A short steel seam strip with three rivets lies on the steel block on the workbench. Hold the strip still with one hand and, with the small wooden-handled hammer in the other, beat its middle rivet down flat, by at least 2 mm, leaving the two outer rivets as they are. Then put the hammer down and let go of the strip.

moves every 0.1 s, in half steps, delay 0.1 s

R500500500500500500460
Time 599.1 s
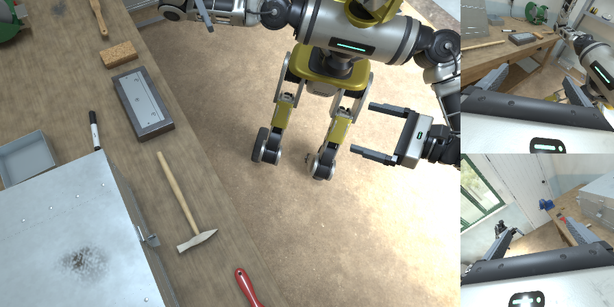C564 R501607371534516408408524470110e456660447 L572653340417529548547492588110e663687340

R492512494502500501460
R482532486507502503463
R467556475512504505500
R457574467514506509500
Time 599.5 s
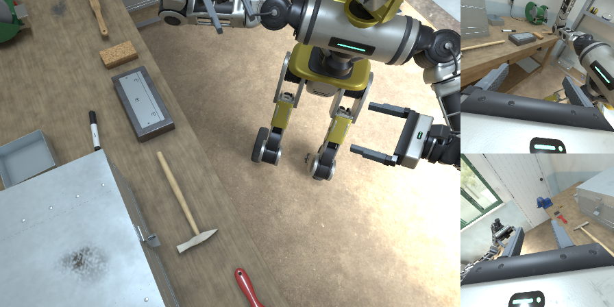C564 R498611369533520408407524472056e456663445 L572653340417529548547492588110e663687340

R452584462517506510500
R450586462519506510500
R450586464519506510500
R450586464519508510500
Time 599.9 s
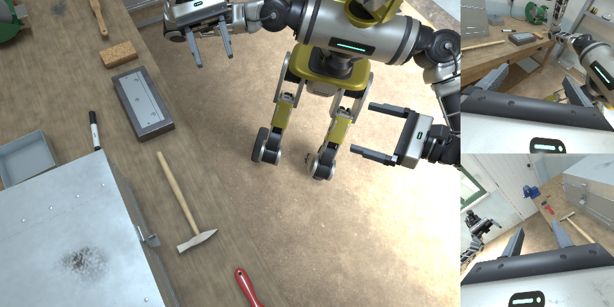C564 R488630361528534410405520478056e458674440 L572653340417529548547492588110e663687340

R450586462519508510500
R450586464519506510500
R450586464519506510500
R450586464519506510500
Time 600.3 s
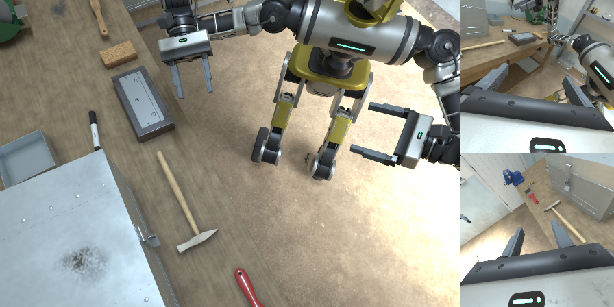C564 R476649354521548415402516485056e460682440 L572653340417529548547492588110e663687340

R450584464517508510500
R450584464517508510500
R450584464519506510500
R449584465519506510500
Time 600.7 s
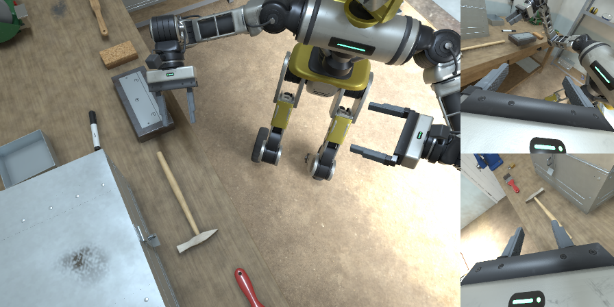C564 R465668346513561422401510492056e461684441 L572653340417529548547492588110e663687340

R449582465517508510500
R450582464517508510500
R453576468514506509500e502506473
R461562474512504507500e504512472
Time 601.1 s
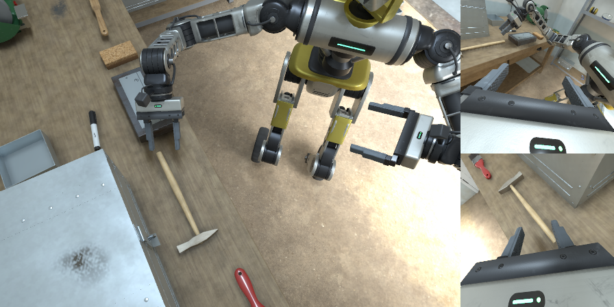C564 R454686338504572430400504498056e460683439 L572653340417529548547492588110e663687340

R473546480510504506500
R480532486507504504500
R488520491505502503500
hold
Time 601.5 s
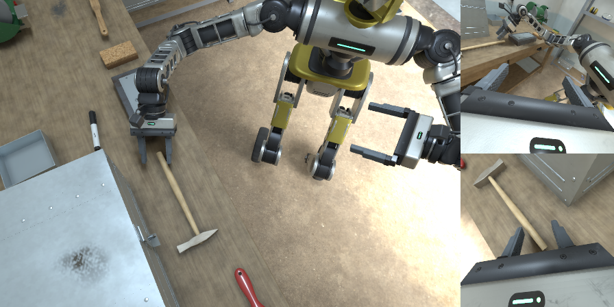C564 R448696334500576435400500500056e461685434 L572653340417529548547492588110e663687340

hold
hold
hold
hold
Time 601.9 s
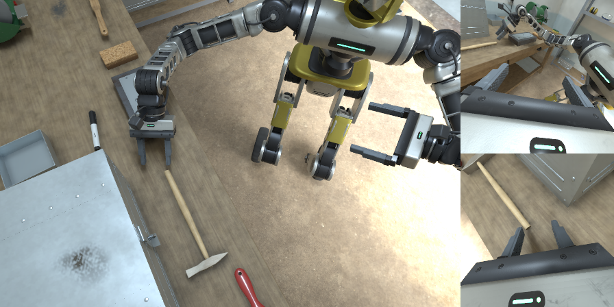C564 R448696334500577436400500500056e461685433 L572653340417529548547492588110e663687340

hold
R506498492500492500500
R515498484500484500500
R521498475500476500500
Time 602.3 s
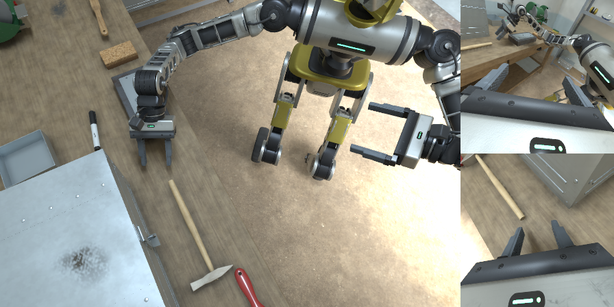C564 R449696333502577436400500496056e461685433 L572653340417529548548492588110e663687340

R528498469500470498500
R529496466500468500500
R529498466500468500500
R529502466500468500500
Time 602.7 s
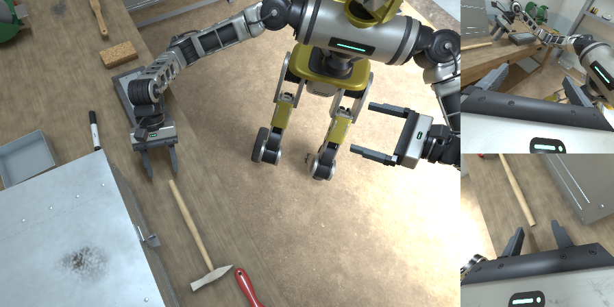C564 R455695326517577438403500474056e462685424 L572653340417529548548492588110e663687340

R528510469500470500500
R519524477500478500500
R511538487500486500500
R505538495
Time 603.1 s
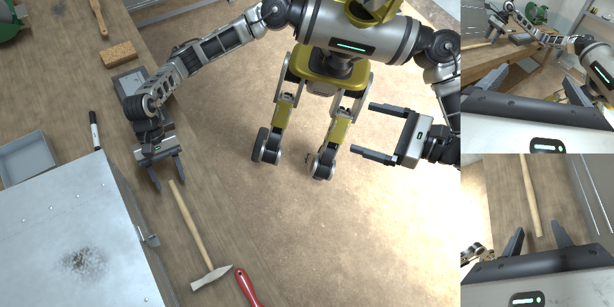C564 R460699320528577443410500456056e464686415 L572653340417529548547492588110e663687340

R501530498
R500518500
hold
hold
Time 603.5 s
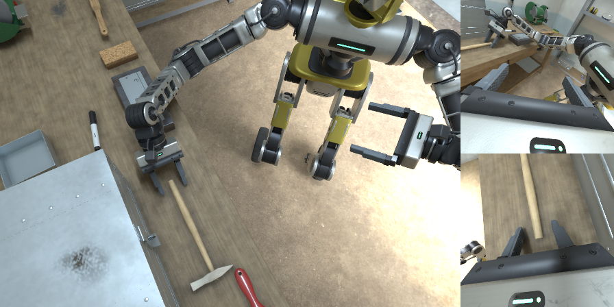C564 R460705320529577443411500454056e465688415 L572653340417529548547492588110e663687340

R507500484500498500500
R513500470
R515500468
R511500475
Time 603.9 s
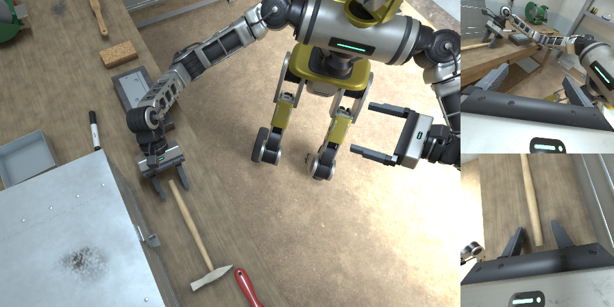C564 R462705316530577443411500454056e466688412 L572653340417529548548492588110e663687340

R505500486
R501500496498500500500
R500500500
hold
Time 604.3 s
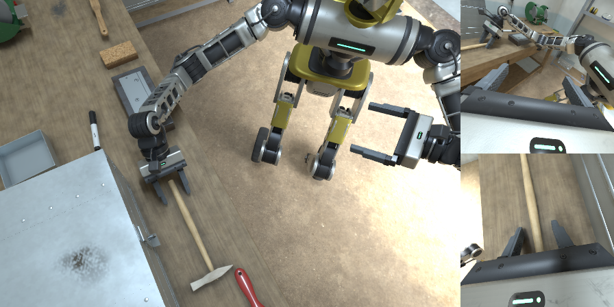C564 R463705313530576443412500453056e467688409 L572653340417529548548492588110e663687340

R500498500500500500460
R500500500500500500460
R500500500500500500461
hold
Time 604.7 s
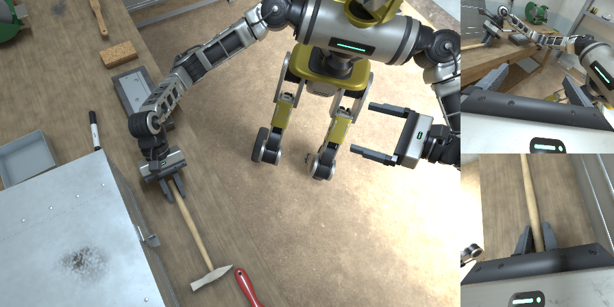C564 R463704313530576443412500453020e467688409 L572653340417529548548492588110e663687340

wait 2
R499500504500500500494
R490500519
R488500536502504500500
R509500545502518500500e491516556
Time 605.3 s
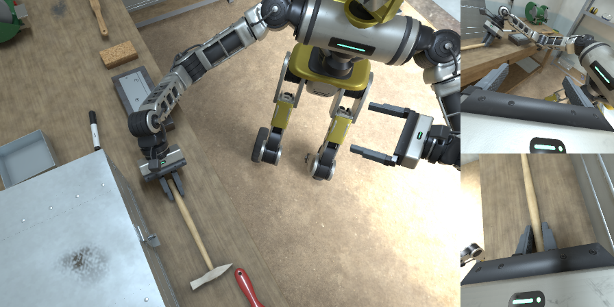C564 R462704315530576443412500453020e466688411 L572653340417529548548491588110e663687340

R537500545502530500500
R557500540500534500500
R561500533500534500500
R562500528500534498500
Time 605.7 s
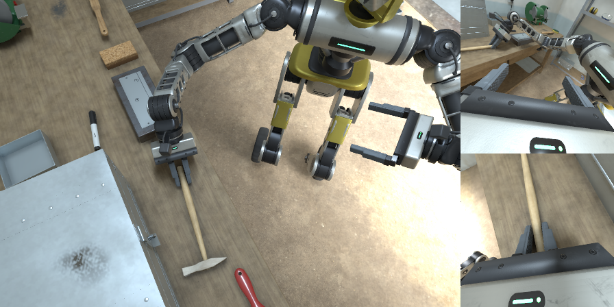C564 R469704324517577438404499472020e465691424 L572653340417529548548492588110e663687340

R560500527500534498500
R558500527501534498500
R557502524501536498500
R556502522501536498500
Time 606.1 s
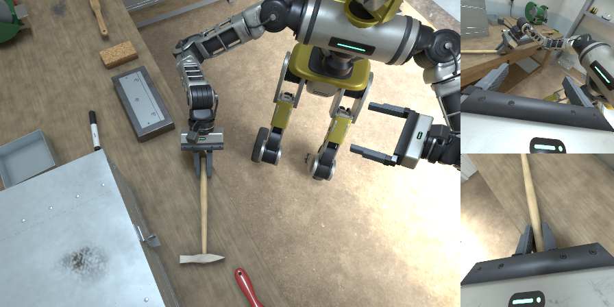C564 R482704330500576435400499499021e466694429 L572653340417529548548492588110e663687340

R554500520501534498500
R551500515502534500500
R550500511500536500500
R548500505500536498500e528510438
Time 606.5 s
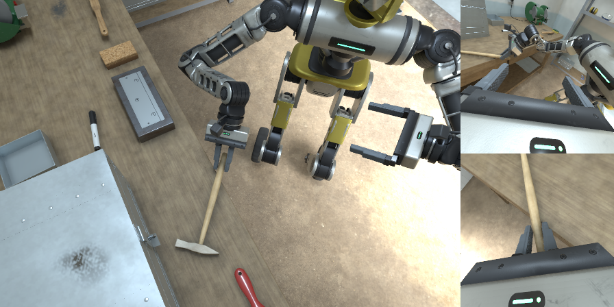C564 R494704334483577438404500527021e470699421 L572653340417529548548492588110e663687340

R547500499500536498500e525498432
R544500494500534500500e528492426
R547500489500534500500e519474424
R543500484500532498500e498426420
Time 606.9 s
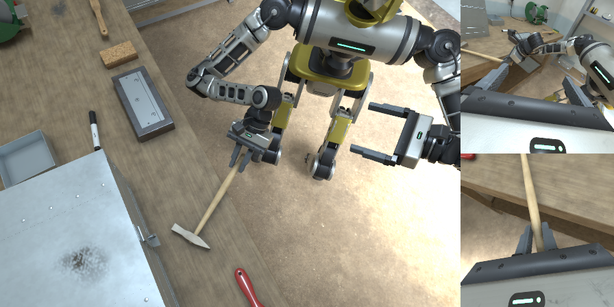C564 R504704334466576445415500552021e477700405 L572653340417529548547492588110e663687340

R538500479500530498500e487392421
R532502472501532498500e502392423
R534500463501534498500e527408424
R536500454500536498500e550426424
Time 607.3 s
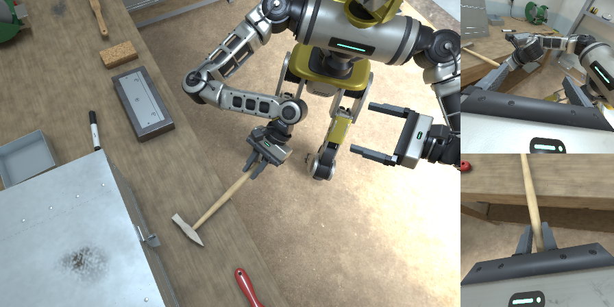C564 R513705329454576455430500572021e477681388 L572653340417529548548492588110e663687340

R537500448500536500500e562444432
R533498449500532500500e569462443
R529500456500526498500e560470457
R523502466500520498500e546478471
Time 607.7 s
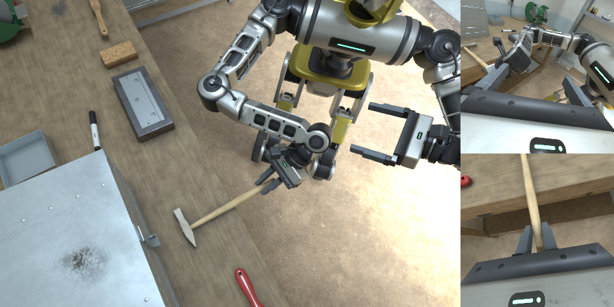C564 R520704318443576470452499588021e490668372 L572653340417529548548492588110e663687340

R517500475500514498500e536486479
R509500488500508500500e520490489
R505500497
R502500500
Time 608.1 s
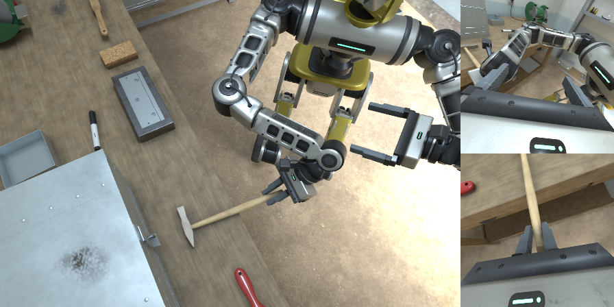C564 R523705313440577477463500593020e498664367 L572653340417529548548492588110e663687340

hold
R500500500500500500536 L500500500500500500460
L513506501500498500460
L531514501500494502460
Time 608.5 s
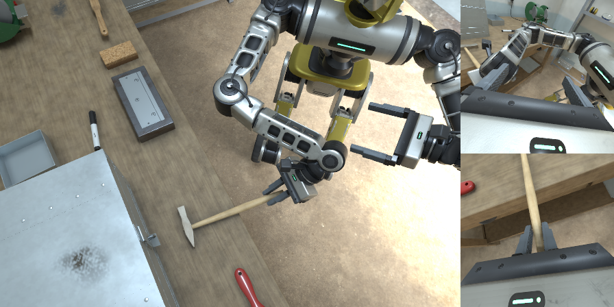C564 R524704313440577477464500593025e498664367 L572653340417529548548492588096e663687340

L543526500503488503500
L541534499503482505500
R491488496e492482502 L533540498504480507500
R479468491e486458503 L522544499506480507500
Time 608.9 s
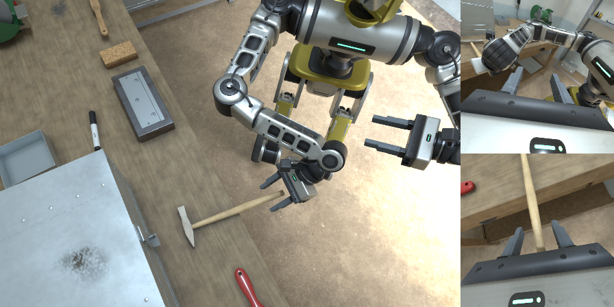C564 R524704313440577477463500593056e498664367 L579659340412526541540491591056e674691348

R460450497500498498500 L505542495506480507500
R440444514500496498500e446418531 L487540489504480507500
R426450534500492500500e428402552 L469536481503480505500
R422460551500492500500e425414567 L460532477505478505500
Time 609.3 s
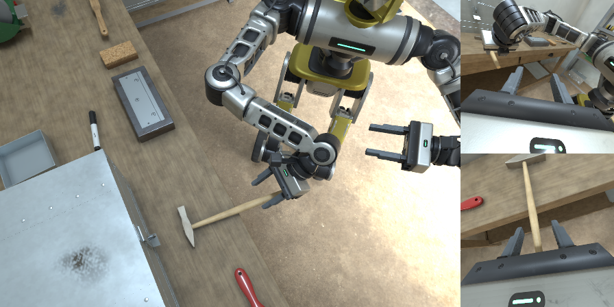C564 R515695313441577475462500592056e491652371 L581668339406520527526490596056e681697359

R422472562501492498500e424434580 L453532474506478507500
R423476567501490498500e426462585 L448530473504480507500
R424480569502490500500e427486591 L446526472503480505500
R424482569504490499500 L444524472503480505500
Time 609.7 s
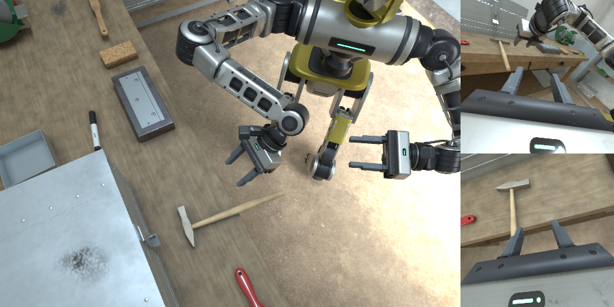C564 R498688326443577471455501589056e474637388 L571675333402514513511487599056e678702361

R424482569501490498500 L444524472503482505500
R424482569501490498500 L446524472505482505500
R424484569502490500500 L446524472505482505500
R426484569502490500500 L444522472503482505500
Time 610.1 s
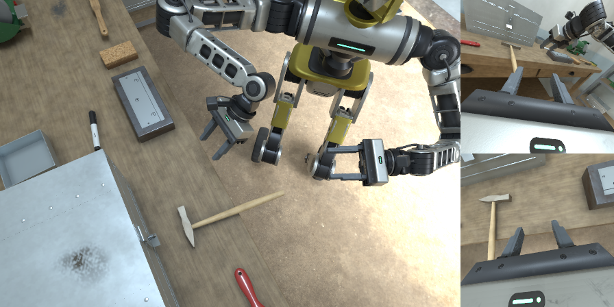C564 R482684342447578467448501585056e461639411 L558680327401510499498484599056e670707359

R424488569502490500500 L444522472503482505500
R422490572502490500500 L446522472503482505500
R424492571502490500500 L446524472503482505500
R424492571502490500500 L446526472503482505500
